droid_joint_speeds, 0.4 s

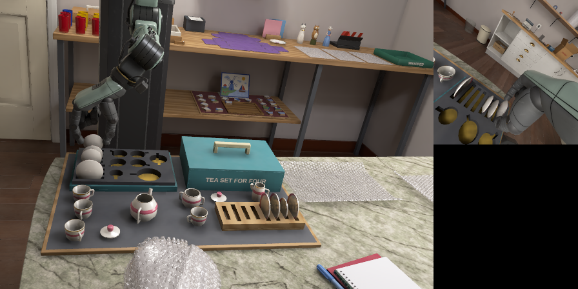R joints 9 0 95 -37 -92 85, 459 -182 79, 0 1 -100, -11 -99 -1, 28, tips 20 23 149, 19 86 150, 8 54 75, -14 52 67. Torso joints 773. Base. Camera 1435 -238 557, -84 34 -43, 31 94 14

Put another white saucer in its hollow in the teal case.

[0.00, 0.00, -0.02, 0.00, 0.02, 0.01, 0.89, 0.000, 0.000, 0.000, 0.000, 0.000, 0.000, 0.000, 0.000, 0.000, 0.000, 0.000, 0.000, 0.000, 0.000, 0.000, 0.000]
